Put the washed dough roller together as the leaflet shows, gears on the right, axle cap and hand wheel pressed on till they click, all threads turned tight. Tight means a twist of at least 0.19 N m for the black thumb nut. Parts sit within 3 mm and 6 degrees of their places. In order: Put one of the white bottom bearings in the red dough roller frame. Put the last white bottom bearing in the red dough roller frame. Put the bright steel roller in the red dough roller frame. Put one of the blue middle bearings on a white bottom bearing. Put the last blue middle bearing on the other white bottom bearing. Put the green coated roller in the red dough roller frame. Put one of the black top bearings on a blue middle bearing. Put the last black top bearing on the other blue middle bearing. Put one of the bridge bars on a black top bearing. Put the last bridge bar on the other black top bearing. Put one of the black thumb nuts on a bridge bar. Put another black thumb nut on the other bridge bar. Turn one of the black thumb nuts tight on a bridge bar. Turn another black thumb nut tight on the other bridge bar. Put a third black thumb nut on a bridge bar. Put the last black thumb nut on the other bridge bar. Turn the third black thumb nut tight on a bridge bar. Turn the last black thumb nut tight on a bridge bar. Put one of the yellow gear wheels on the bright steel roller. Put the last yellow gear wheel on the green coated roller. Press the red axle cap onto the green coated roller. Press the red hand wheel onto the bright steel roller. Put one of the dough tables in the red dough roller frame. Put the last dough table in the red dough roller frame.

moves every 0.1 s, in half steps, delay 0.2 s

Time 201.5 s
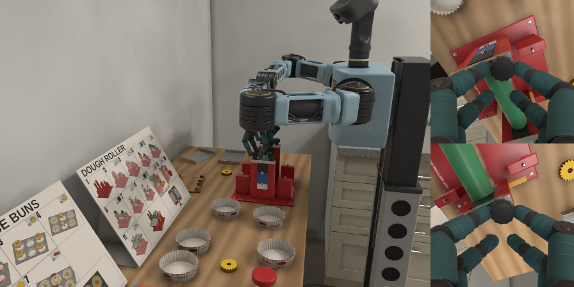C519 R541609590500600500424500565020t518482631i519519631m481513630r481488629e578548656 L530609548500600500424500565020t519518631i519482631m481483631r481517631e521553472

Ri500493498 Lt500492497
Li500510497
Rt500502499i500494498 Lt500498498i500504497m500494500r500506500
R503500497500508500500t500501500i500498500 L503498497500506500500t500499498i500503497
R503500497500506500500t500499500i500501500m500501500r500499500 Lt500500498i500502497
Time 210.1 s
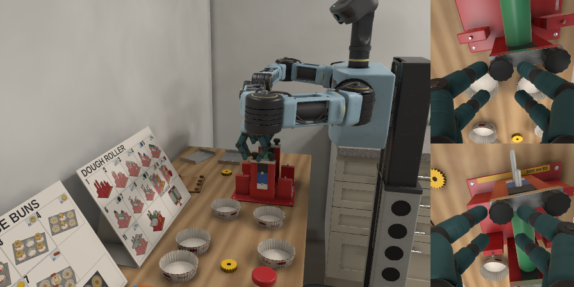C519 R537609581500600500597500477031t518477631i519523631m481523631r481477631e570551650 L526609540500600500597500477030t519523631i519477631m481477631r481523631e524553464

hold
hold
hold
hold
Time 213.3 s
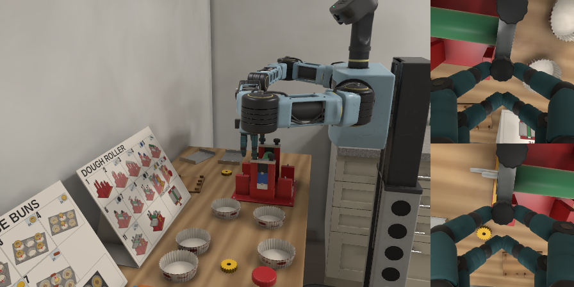C519 R533609587500600500487500401017t518484630i519517631m481504626r481495626e573551652 L522609545500600500486500401017t518516630i519483631m481496626r481505626e522554469

R505498507500554500500 L506496508500554500500
R506498511500576500500 L506496511500576500500
R508498512500588500500e510492509 L508496512500588500500
R510498512500592500500 L510496512500592500500
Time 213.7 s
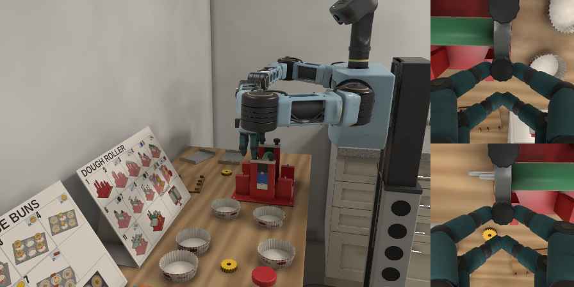C519 R533609588500600500466500406017t518484630i519517631m481504626r481495626e573551653 L522609546500600500465500406017t518516630i519483631m481496626r481505626e522553470

R512498511501594501500 L512496511500592500500
R512498511500592500500 L513496509500592500500
R513498509500592500500 L515496508500592500500
R515498508500594500500 L516496506500592500500
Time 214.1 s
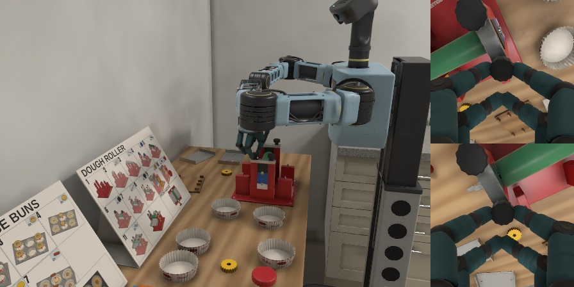C519 R535609590500600500425500434017t518484630i519517631m481504626r481495626e575550655 L523609548501600500425501434017t519516630i519483631m481496626r481505626e521553472

R516498506500594500500 L517496505500594500500
R516498504500594500500e507494507 L518496501500594500500e502496507
R516498504500590500500 L518496498500590500500
R513498498500566500500 L515498495499566501500
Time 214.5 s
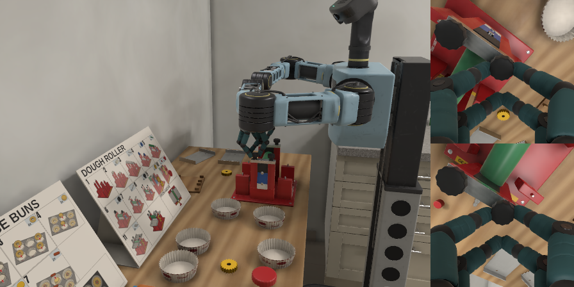C519 R537609591500600500403500477017t517484630i519517631m481504626r481495626e577550656 L525609550501600500402501478017t519516630i519483631m481496626r481505626e521554473

hold
R505496494501518499500
L504498493500508500500
Rt502528484i499457469
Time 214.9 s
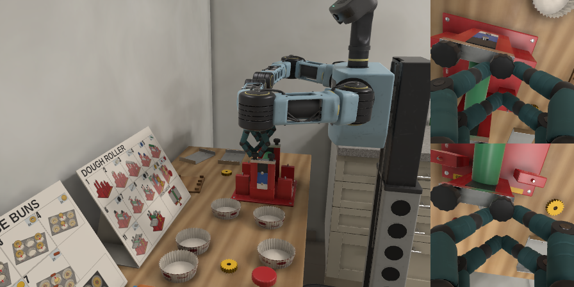C519 R538609592500600500400500505015t517485630i519516630m481504626r481495626e578549657 L527609550500600500400500505017t520516630i519483631m481496626r481505626e521554473

Ri499457469
Ri499457469
Rt501522489i499465479m500477484r500524484 Lt499477489i499535479m500522485r500477485
R504498490499506501500t500508497i499487495m500491496r500509496 L502496491t500492497i500513495m500508496r500492496
R504498490499514501500t500499500i500501500m500501500r500499500 Lt500501500i500499500m500499500r500501500
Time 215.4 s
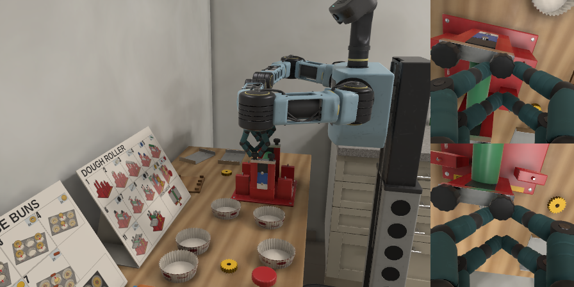C519 R538609592500600500400500507015t517485630i519516630m481504626r481494626e577549656 L527609550500600500400500507017t520516630i519483631m481496626r481505626e521554473

Rt500497500i500503500m500503500r500497500 Lt500503500i500497500m500497500r500503500
R502498491500508500500t501496500i500504500m500504500r500496500 L501496493t500504500i500496500m500496500r500504500
Rt501494500i500505500m500511502r500490502 Lt499505500i500495499m500489502r500510502
Rt501494501i500505500m500513503r500489503 L500496500t499506501i500496500m500487504r500512504
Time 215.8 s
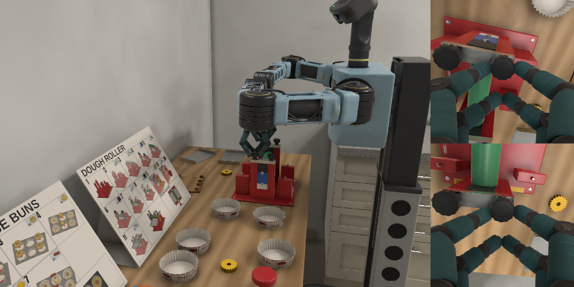C519 R539609591499600500401500513023t517481630i519520631m481507627r481491627e578549657 L527609549500600500400500507024t520520630i519480631m481492627r481509627e521554473

Rt501498501i500502500m500512503r500490503 L501486501t499502501i500498500m500488504r500511504
R501498501500492500500m500508502r500493502 L501472501r500508502
R496498499500454500500t501501500 L503462500m500495501
R487498496500406500500r500497501 L501458499
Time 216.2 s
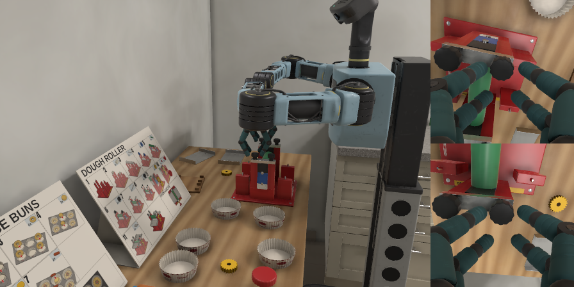C519 R538609591500600500401500513031t518477631i519524631m481520630r481480630e577549656 L527607549500600500400500508032t519524631i519477631m481480631r481520630e521553473

R481500494500370500500m500502501e485502487 L501468499
R478500491500352500500e482498484 L501480499
R480500487500346500500 Lr500501501
R484498482500350500500
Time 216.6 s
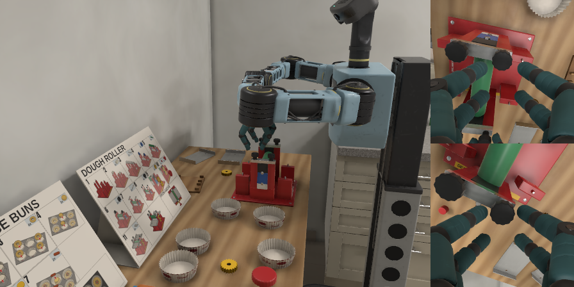C519 R536609590500600500410500457030t519477631i519524631m481523631r481478631e576550655 L527602549500600500400500507031t519524631i519477631m481477631r481523631e521551473

R491498486500388500500
hold
hold
hold
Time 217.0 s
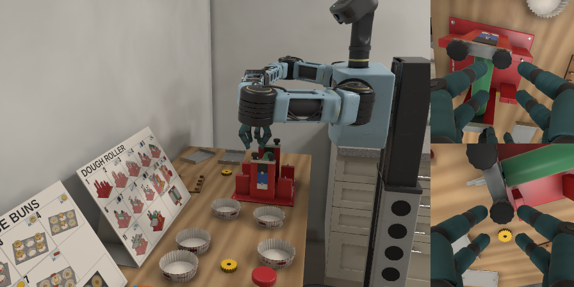C519 R533609588500600500456500410030t519477631i519524631m481523631r481477631e574550653 L527601549500600500400500507031t519524631i519477631m481477631r481524631e521551473

hold
hold
R503500497500492503500t500505500i500495500m500495500r500505500
R501500496500484503500
Rt500505500i500495500m500495500r500505500
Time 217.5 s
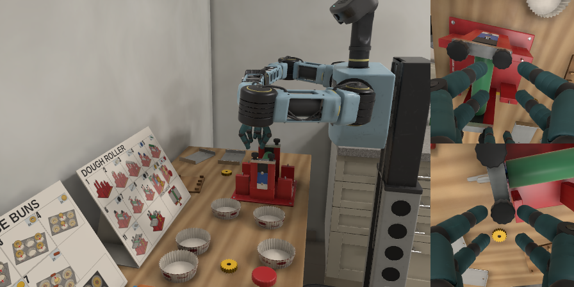C519 R533609588500600500459500409030t519477631i519523631m481523631r481478631e573551653 L527601549500600500400500507031t519524631i519477631m481477631r481524631e521551473

Ri500495499m500495499r500505499
R501498499500496500500t500508497i500487495m500487495r500513495
Rt500514494i500479491m500480491r500520491
Rt500511495i500482493m500486494r500514494
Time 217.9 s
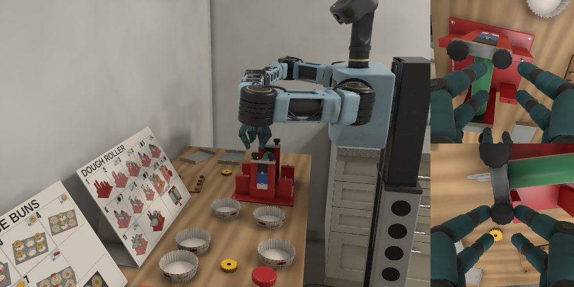C519 R533609588499600500465500406022t519481631i519519631m481517631r481484631e573551653 L527601549500600500400500507031t519524631i519477631m481477631r481524631e521551473

R501498499t500511496i500484494m500494498r500506498
Rt500509498i500486496m500498500r500502500
Rt500508498i500487496m500499500r500501500
Rt500507498i500489496m500499500r500500501
Rt500506498i500491497m500502501r500498501
R501498499500502500500t500507498i500489497m500500501r500499500
R503498500500508500500t500517493i500475489m500486493r500514492
R501498501500514500500t500527486i500461477m500472481r500528481
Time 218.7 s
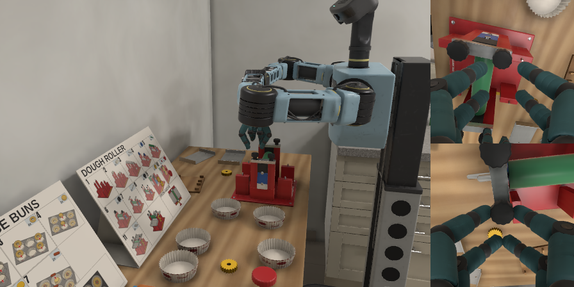C519 R533609588499600500466500406020t519482631i519518631m481508628r481492628e573551653 L527601549500600500400500507031t519524631i519477631m481477631r481524631e521551473

R503500503500514500500t499531482i500457470m500469475r500531476
Rt499531482i500457469m500469475r500530476
R503498500
R501498499500506500500
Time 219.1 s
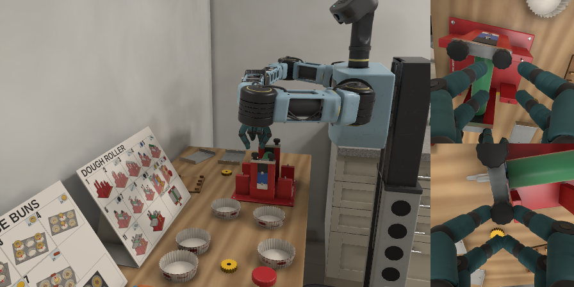C519 R534609588499600500460500408017t518484630i519517631m481505627r481496627e574551653 L527601549500600500400500507031t519524631i519477631m481477631r481524631e521551473

R503498503500528500500
R505498507500548500500
R505498507500548500500e506496505
Re503494503
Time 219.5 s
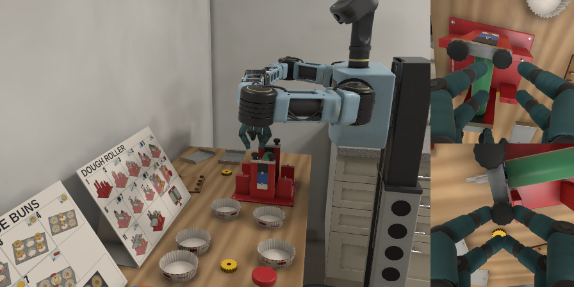C519 R534609588499600500453499412017t518484630i519517631m481505627r481496627e574551654 L527601549500600500400500507031t519524631i519477631m481477631r481524631e521551473

R501498501
hold
hold
hold
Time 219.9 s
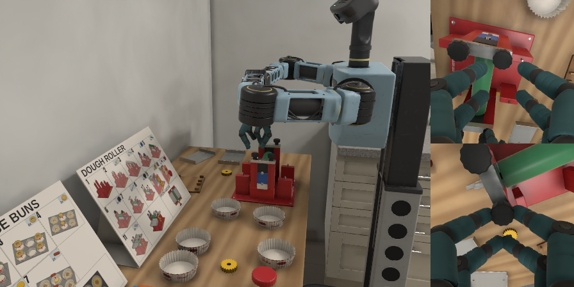C519 R534609589499600500439499421017t516484630i519517631m481505627r481496627e574550654 L527601549500600500400500507031t519524631i519477631m481477631r481524631e521550473

R500496500t502524489i499465479m500476483r500524484
Rt501508497i500487495m500491495r500509495
Rt500499500i500501500m500501500r500499500
Rt500497500i500503500m500503500r500497500
Rt500496500i500505500m500504500r500495500
R503496500t501488500i500512499m500517502r500483502
R503488500t502489500i500510500m500518503r500482503
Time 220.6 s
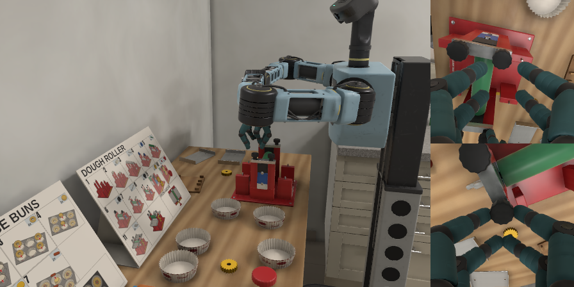C519 R534609589499600500439499421023t516481630i519520631m481508628r481493627e574550654 L527601549500600500400500507031t519524631i519477631m481477631r481524631e521550473

R500478500500502500500t502494501i500506500m500516503r500484503
R482484511500510500500
R460498520500520500500m500505501r500495501
R431534534500532500500r500497501
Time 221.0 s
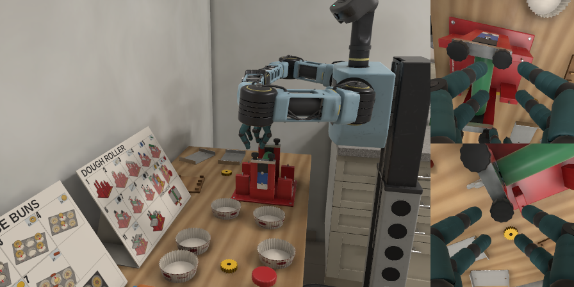C519 R534607589499600500438499422043t518470631i519529631m481525630r481475630e575549654 L527601549500600500400500507031t519524631i519477631m481477631r481524631e521550473

R411568544500542500500
R399594551501546501500
R395604553501548501500r500499500e470544470
R402600551501546501500e467538465
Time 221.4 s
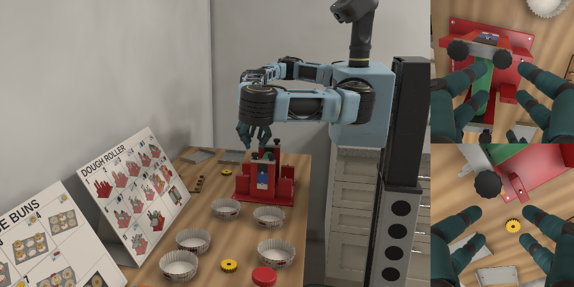C519 R523612594500600499426500433042t518471631i519529631m481528631r481472631e572553652 L527601549500600500400500507031t519524631i519477631m481477631r481524631e521550473

R411590546500542503500e470538465
R432570536502534504500
R452550526502524504500
hold
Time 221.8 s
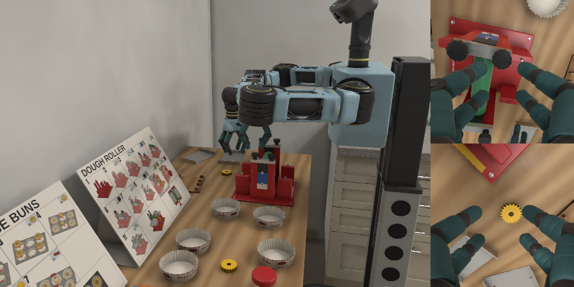C519 R508628602501600499412501453042t518471631i519529631m481528631r481471631e567559647 L527601549500600500400500507031t519524631i519477631m481477631r481524631e521551473

R489514506
hold
hold
hold
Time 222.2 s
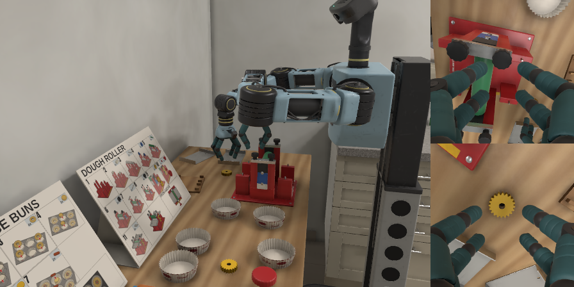C519 R503632604500600500408500460042t518471631i519529631m481528631r481471631e566561645 L527601549500600500400500507031t519524631i519477631m481477631r481524631e521551473

R501510501
R501524501
R503548503
R503566503
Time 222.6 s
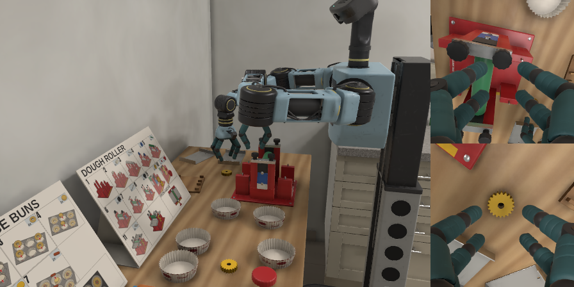C519 R503634605500600500408500460042t518471631i519529631m481528631r481471631e566562645 L527601549500600500400500507031t519524631i519477631m481477631r481524631e521551473

R504572501
R503568500
R503556500500502503500
R503546500
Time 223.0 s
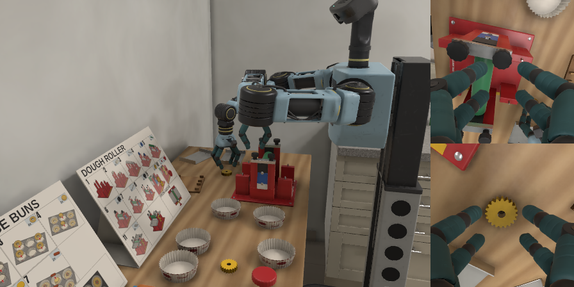C519 R503644605500600500408500460042t518471631i519529631m481528631r481471631e566567643 L527601549500600500400500507031t519524631i519477631m481477631r481524631e521551473

R503528500
hold
hold
hold
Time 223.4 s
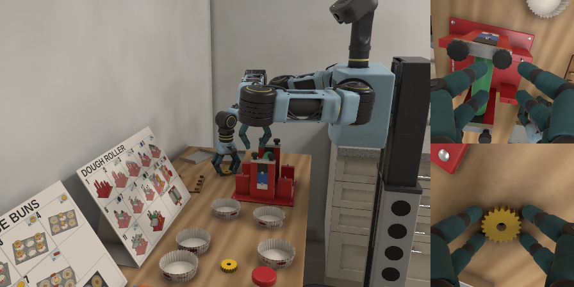C519 R503650605499600500408499461042t518471631i519529631m481528631r481471631e566570642 L527601549500600500400500507031t519524631i519477631m481477631r481524631e521551473

R503504500t500505500i500495500m500495500r500505500
R504504498
Rt500505500i500495500m500495500r500505500
Rt500506500i500495500m500495500r500505500
Ri500495500m500495500r500505500
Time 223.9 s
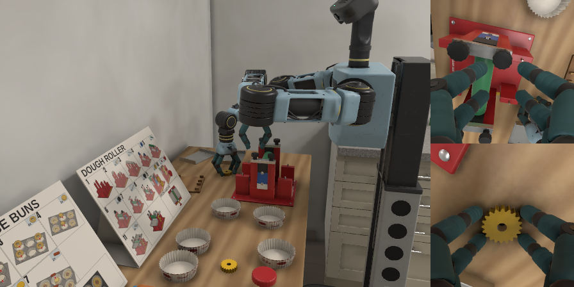C519 R503650605499600500408500461037t518473631i519525631m481525631r481475631e566570642 L527601549500600500400500507031t519524631i519477631m481477631r481524631e521551473

Rt500506500i500495500m500495500r500505500
Rt500506499i500495500m500495500r500505500
Rt500506499i500495500m500495500r500505500
Rt500506500i500501500m500495500r500499500
